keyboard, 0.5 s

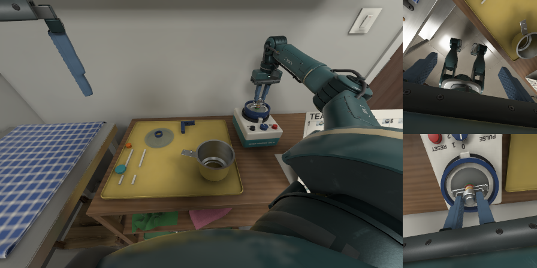R 271 327 618, 0 100 1, -99 0 -15, 23. L -212 86 161, 0 100 0, 82 0 57, 110. Base. Head -35 42. Camera 1311, 0 67 74, 100 0 0

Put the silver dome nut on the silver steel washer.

R> d1 r1 k1 e60 x9
